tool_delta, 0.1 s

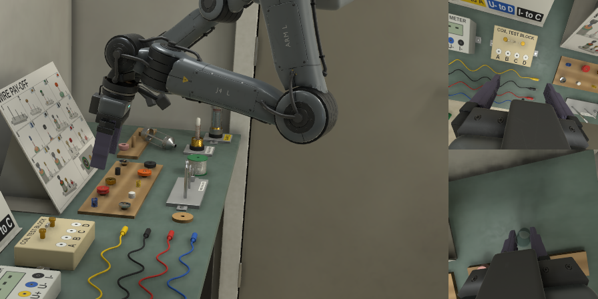R -311 595 2167, -39 92 4, 9 0 100, 29. L -210 445 1408, -20 98 1, 5 0 100, 94. Base. Camera 641, 2 29 96, 100 -6 0

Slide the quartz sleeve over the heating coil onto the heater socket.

R501501498500500500490
